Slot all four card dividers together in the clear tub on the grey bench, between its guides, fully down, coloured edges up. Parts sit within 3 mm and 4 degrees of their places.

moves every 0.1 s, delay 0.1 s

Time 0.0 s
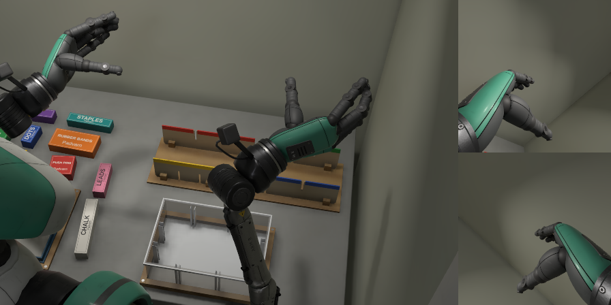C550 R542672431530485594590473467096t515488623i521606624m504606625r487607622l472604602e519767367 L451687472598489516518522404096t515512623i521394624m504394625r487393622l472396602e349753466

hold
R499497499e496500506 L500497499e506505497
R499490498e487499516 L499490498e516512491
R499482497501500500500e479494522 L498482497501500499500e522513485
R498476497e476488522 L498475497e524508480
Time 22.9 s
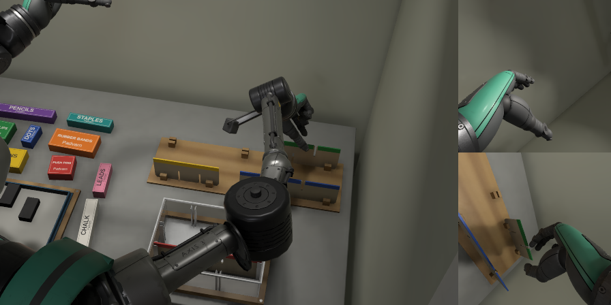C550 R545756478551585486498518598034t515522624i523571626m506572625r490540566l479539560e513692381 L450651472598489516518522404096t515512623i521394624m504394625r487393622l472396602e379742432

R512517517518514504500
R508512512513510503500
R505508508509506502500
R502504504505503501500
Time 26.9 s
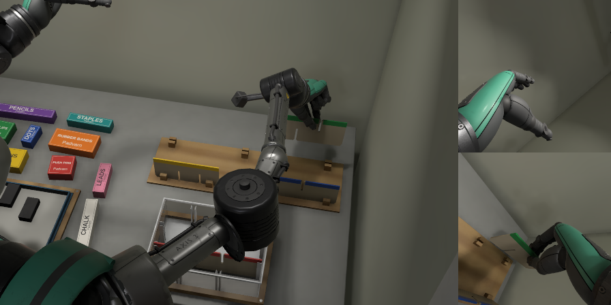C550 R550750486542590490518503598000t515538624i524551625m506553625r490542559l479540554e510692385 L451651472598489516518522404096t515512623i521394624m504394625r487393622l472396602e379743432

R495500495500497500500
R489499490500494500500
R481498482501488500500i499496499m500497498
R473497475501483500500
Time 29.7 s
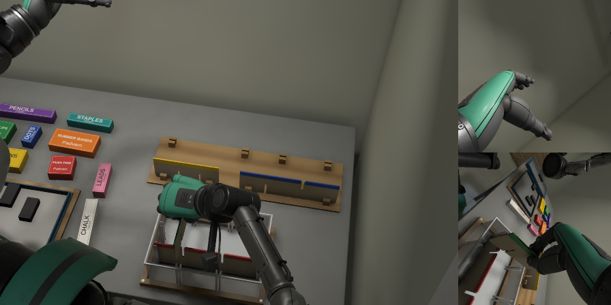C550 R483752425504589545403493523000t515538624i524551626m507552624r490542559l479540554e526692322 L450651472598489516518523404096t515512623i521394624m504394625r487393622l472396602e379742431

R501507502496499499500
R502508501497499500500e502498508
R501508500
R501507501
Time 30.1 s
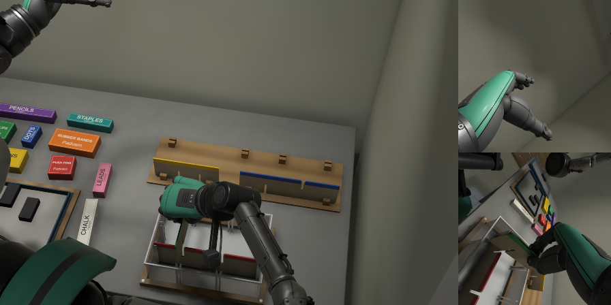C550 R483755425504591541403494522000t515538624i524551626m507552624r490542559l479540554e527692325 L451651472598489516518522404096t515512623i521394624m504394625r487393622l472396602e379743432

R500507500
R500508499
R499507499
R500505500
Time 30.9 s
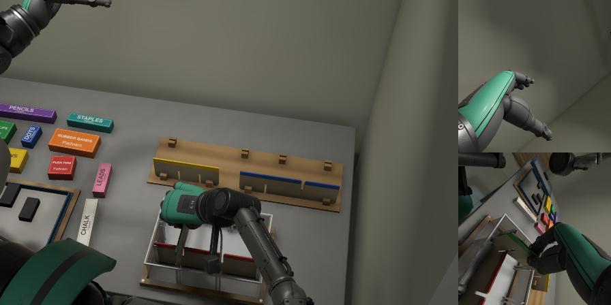C550 R483759425504591541403494522000t515538624i524551626m507552624r490542559l479540554e527693326 L450651472598489516518523404096t515512623i521394624m504394625r487393622l472396602e379743432

hold
R501500501t501503499i500498499m500499499
R501500502t500501500i500499500m500499500
R502499503t500499500i500501500m500501500
R502497505499500500500t500498500i500502500m500502500
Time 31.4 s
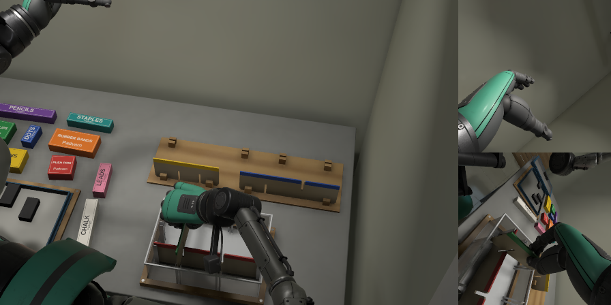C550 R484759426504591541403494522001t516536625i524551626m507553624r490542559l479540554e527693327 L450651472598489516518523404096t515512623i521394624m504394625r487393622l472396602e379743432

R503494510495499499500t500498500i500505501m500503500
R504490516491498499500t500497500i499503500m500503500
R505486522487497499500t500494500i499511500m500507501r500500502l500500502
R505485524485497499500t500496500m500507501r500500503l500500503
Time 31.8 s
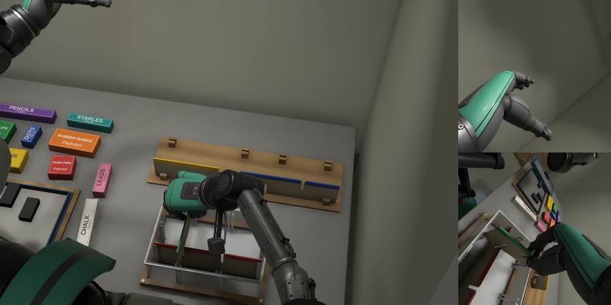C550 R485756431504595530402497520009t515533625i523557626m507557624r490541560l479540554e528692337 L450651472598489516518523404096t515512623i521394624m504394625r487393622l472396602e379743432

R504487521487497499500t500498500i500506500r500501503
R502490515491498499500r500500502
R501494507495499499500i500499499r500500502l500500502
hold
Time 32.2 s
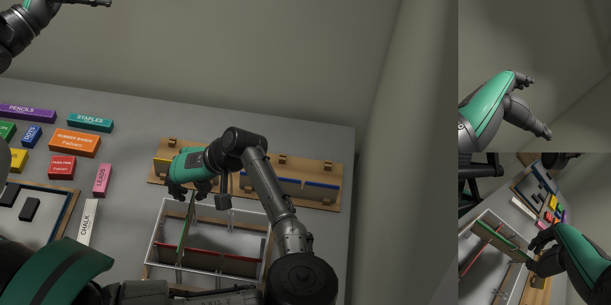C550 R486752437504599516401501517017t515531625i523562626m507562625r490542563l478540557e527690349 L450651473598489516518522404096t515512623i521394624m504394625r487393622l472396602e379743432

Rr500500502
Rr500499501l500499501
Rt500503500i501498500m500497500r500499502l501499501
Rt500506500i501496500m500495500l501499501
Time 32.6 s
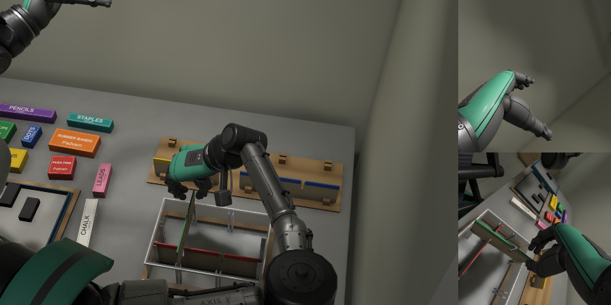C550 R486752437504599516402502517016t515531625i523562625m507562625r490541565l478540559e527690349 L451651472598489516518523404096t515512623i521394624m504394625r487393622l472396602e379743432

Ri500496500
R500501500t500505500i500496500m500495500
R501502499t500505500i500496500m500495500
R501503499t499505500i500496500m500495500
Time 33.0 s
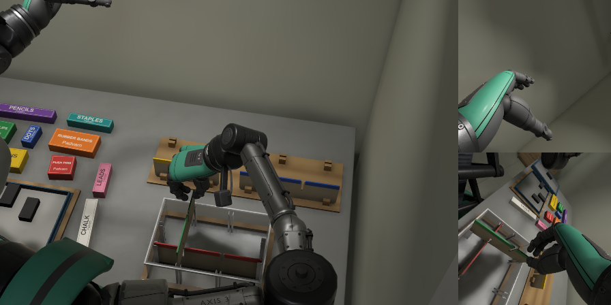C550 R486752437504599516402502517003t516538625i524557625m507555625r490541566l479539560e527690349 L450651472598489516518523404096t515512623i521394624m504394625r487393622l472396602e379743432

R500503500t499505500i500495500m500495500
R499506500t500504500i500495500
R499509500t501505498i499498499m499498499
R499510500t501513496i498496498m499494497r500500498l500500498e500500500
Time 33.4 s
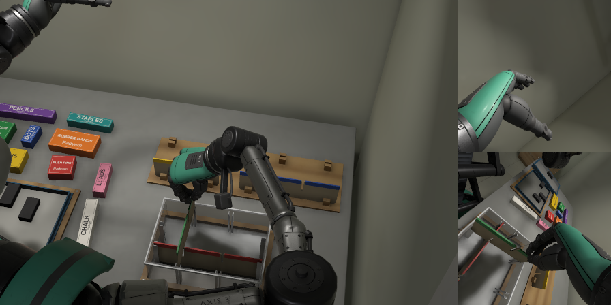C550 R486754437504599516402502517000t515541625i524552625m507551626r490541566l479539560e527691349 L450651472598489516518523404096t515512623i521394624m504394625r487393622l472396602e379743432

R499508500500500501500t501509497i499498499m499496498r500500497e500499500
R499501497l500500498
R498495492
R496494482r500500499
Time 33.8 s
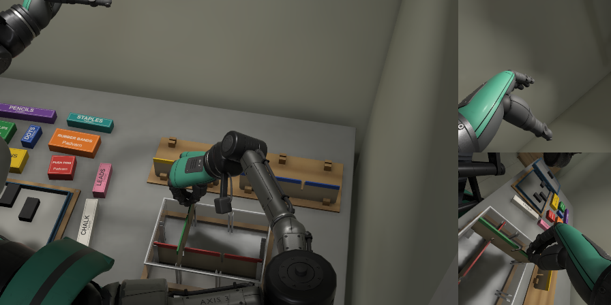C550 R486756436504599516402501517000t515544624i524552625m506551625r490541563l478539557e527690348 L451651472598489516518522404096t515512623i521394624m504394625r487393622l472396602e379743432

R495497474t501508497i499497499m500496498l501501499
R496505476t501509497i499496499m500495498r500500499
R497512485500500500500t501510496i499496498m500495497
R498518494r500501499l500500499
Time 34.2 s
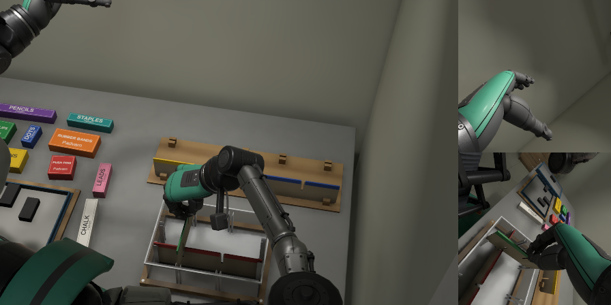C550 R485757427504598517402501518000t515544624i523552625m506551625r490541562l479540556e528691340 L450651472598489516518523404096t515512623i521394624m504394625r487393622l472396602e379742432

R499521498t501506498i499498499m500496498
R500521500
R500519500
R500516499i500497499r500499501l500500501
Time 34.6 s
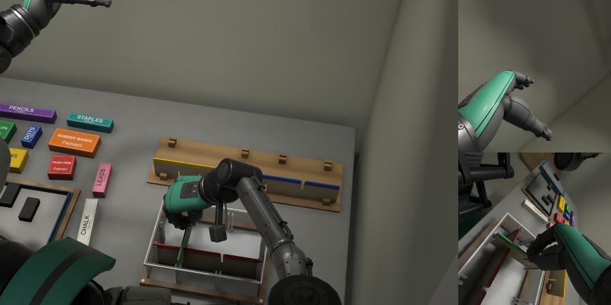C550 R484764427504599517402501517000t515544624i523553625m507551625r490541562l479540556e527693341 L450651472598489516518522404096t515512623i521394624m504394625r487393622l472396602e379743432

R500514499
R500511500
R500508500
hold
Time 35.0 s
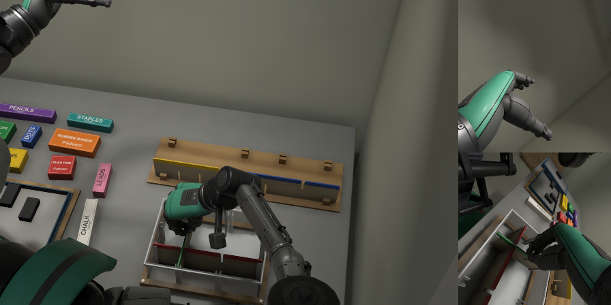C550 R484768427504599517402501517000t515544624i524553625m507551625r490540563l478540557e527695342 L450651472598489516518523404096t515512623i521394624m504394625r487393622l472396602e379742432

hold
R502499501500501500500t501504498i499499499m499498498e500497501
R504494502501503500500t500494500i501507500m500507500r500500501l501500501e500495499
R510488506503507499500t500482501i501512501m501516500r500500502l501499502
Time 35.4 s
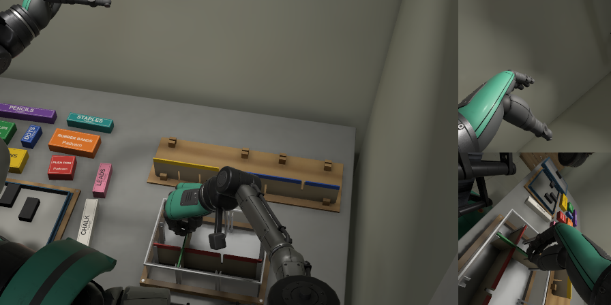C550 R485767427504598517402501519000t515543624i524554625m506553625r490540563l479540557e527693341 L450651472598489516518522404096t515512623i521394624m504394625r487393622l472396602e379742432

R515484510505513499500t500481501i500513501m500515501r500500502l500499503
R522485514507519498500t500484500i499513500m499513500r500500502l500500502
R528488517508524497500m499507500l500500501
R531491519509527496500
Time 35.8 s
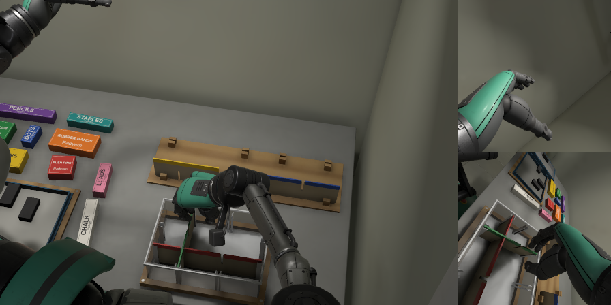C550 R492762432510597523408501538030t515524624i524569626m506569625r490540565l479539560e528692337 L450651472598489516518523404096t515512623i521394624m504394625r487393622l472396602e379742432

R533494521509529495500i500501500
R534496522509530493500
R533498522508530492500
R532499522507529492500
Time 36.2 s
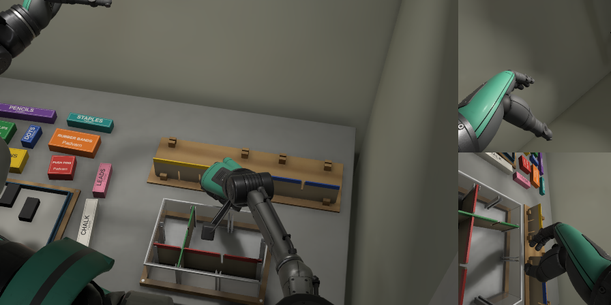C550 R508760442530592526435500576034t515522624i524571625m506572625r490540566l479539560e528691334 L451651472598489516518523404096t515512623i521394624m504394625r487393622l472396602e379742432

R532500523507529491500
R533502524506529490500e500505523
R533503525506529489500e499507530
R533503525504530489500
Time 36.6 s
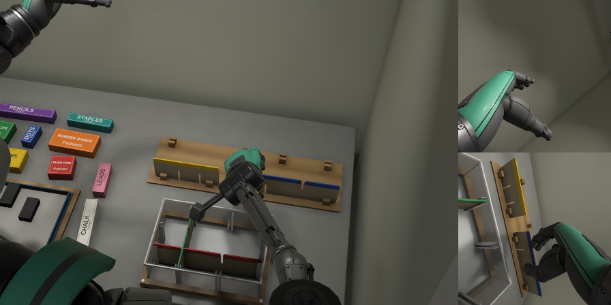C550 R522760451550585517470499595034t515522624i524571625m506572625r490540566l479539560e527693343 L451651472598489516518523404096t515512623i521394624m504394625r487393622l472396602e379742432

R533505525503530489500
R530505523502527489500
R526506519501522490500
R519504514501516493500
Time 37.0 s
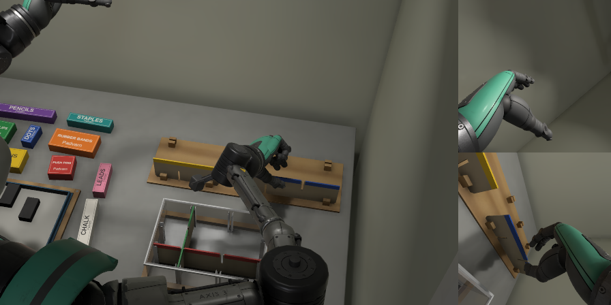C550 R535762459564577498507497600034t515522624i524571625m506572625r490540566l479539560e524698358 L451651472598489516518522404096t515512623i521394624m504394625r487393622l472396602e379743432

R513503509500511495500
R506501504500506497500
hold
hold
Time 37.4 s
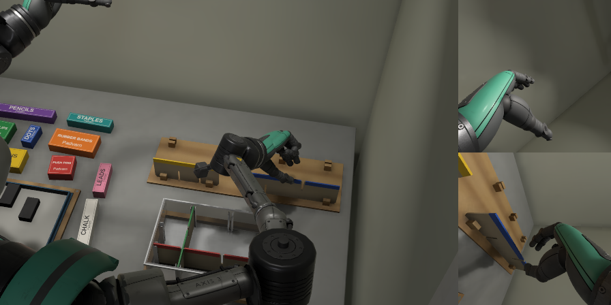C550 R538763462566574492517496598034t515522624i524571625m506572625r490540566l479539560e522699364 L450651472598489516518522404096t515512623i521394624m504394625r487393622l472396602e379743432

hold
R500502499t500502500i500497500m500497500
R500504498t500505500i500495500m500495500
R500507498i500495500m500495500
R499509498501501501500t500504500i500495500m500495500
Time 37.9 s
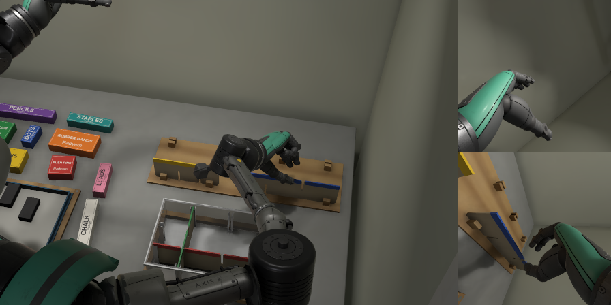C550 R538764461567574492517496598028t515525624i524568625m506568625r490540566l479539560e522700363 L450651472598489516518522404096t515512623i521394624m504394625r487393622l472396602e379743432

R499513499t500503500i500495500m500495500
R500514500t500503500i500495500m500495500e498503504
R500514500t500504500i500495500m500495500
R500512501t500504500i500495500m500495500
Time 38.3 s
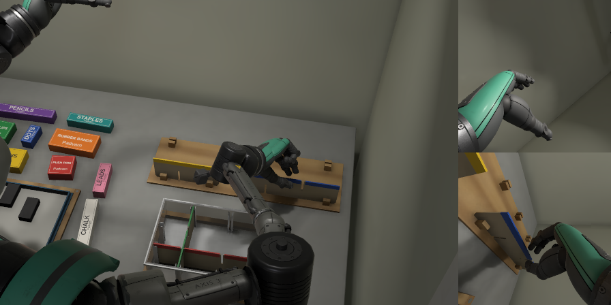C550 R538768461566575491518495598019t515528624i524562626m506563626r490540566l479539560e522701364 L450651472598489516518523404096t515512623i521394624m504394625r487393622l472396602e379743432

R500510500t500504500i500494500m500495500
R500506500t500504500i500494500m500494500
Rt499504500i500494500m500494500
Rt499504500i500495499m500494499
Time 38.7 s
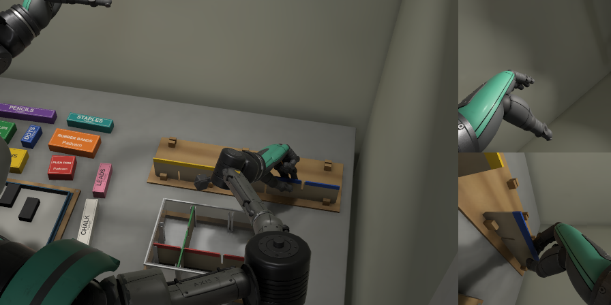C550 R538773461566575492518495598006t516534624i524555626m506555626r490540566l479539560e521703365 L451651472598489516518523404096t515512623i521394624m504394625r487393622l472396602e379743432

Rt500504500i500497499
Rt500504500i500499499m500499499
hold
Rt500503499i499497499m500497499l500500499
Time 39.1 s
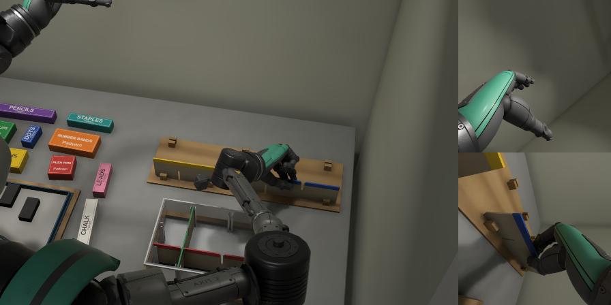C550 R538773461566575492518495598000t515537625i524553625m506553625r490540566l479539560e521703365 L451651472598489516518522404096t515512623i521394624m504394625r487393622l472396602e379743432

Rt501504498i499495499m500496498r500500497l501500497
Rt501505498m500495498
Rr500500497l501500497
R500497499r500500497l500500498
R500494499l500501498
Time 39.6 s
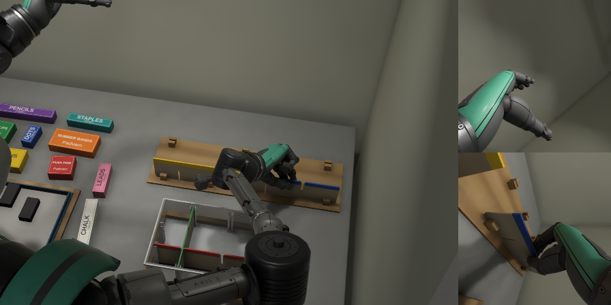C550 R538773461566575492518495598000t515538624i524552626m507552625r490540563l479539557e521703365 L451651472598489516518522404096t515512623i521394624m504394625r487393622l472396602e379743432

R500487499t500505499r500501498
R500478499
R500471499
R499467499m499497499r499501499l500501499
